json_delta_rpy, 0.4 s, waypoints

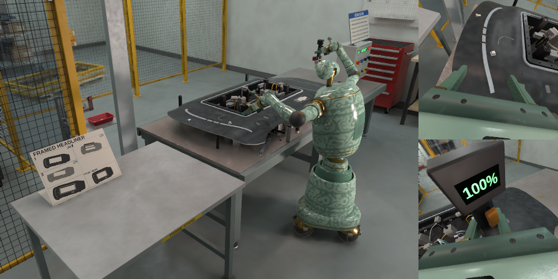R 545 -650 1239, 89 -27 -38, -29 -96 1, 30. L 490 434 1016, 76 -1 -65, -1 -100 1, 91. Base. Camera -762 2223 1872, 60 -67 -44, -74 -67 0

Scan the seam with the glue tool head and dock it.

{"right": {"position": {"x": -161.1, "y": 4.5, "z": 1.1}, "rotation": {"roll": 0.3, "pitch": -0.4, "yaw": 4.5}, "grip": 0.18}, "left": {"position": {"x": -0.4, "y": 1.0, "z": -0.2}, "rotation": {"roll": -0.1, "pitch": 0.0, "yaw": 0.0}}, "base": {"forward": 0.2, "left": 0.2, "turn_left": 0.0}}
